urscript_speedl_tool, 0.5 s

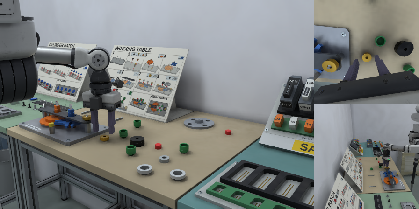R -175 328 931, 0 100 0, 94 0 -35, 46. Base. Camera 368, 0 26 97, 100 2 0

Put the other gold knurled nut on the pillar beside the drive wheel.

speedl(in_tool([0.000, 0.003, 0.044, 0.00, 0.00, 0.00]), a=5)
rq_move(148)
set_base([0.000, 0.000, 0.000])
